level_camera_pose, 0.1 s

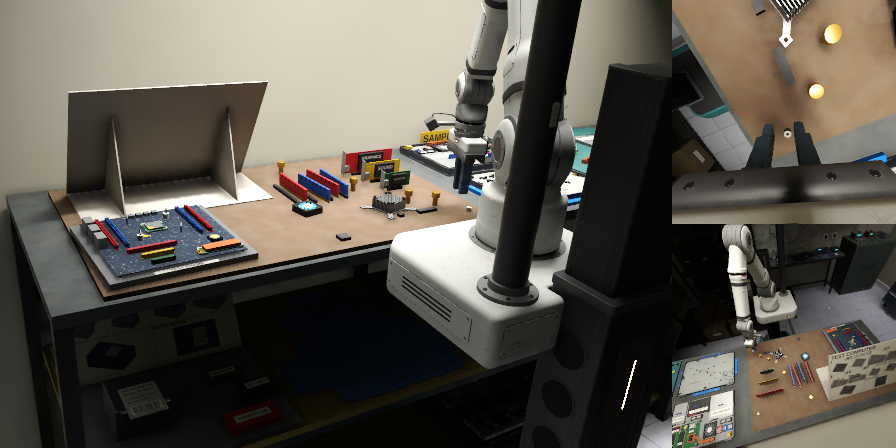R 314 506 1450, -1 100 0, -20 0 98, 23. Base. Camera 1430, 2 39 92, 100 -6 0
R578627612499600500480500598023 B500500500

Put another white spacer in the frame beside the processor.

R584628615500600500480500598023
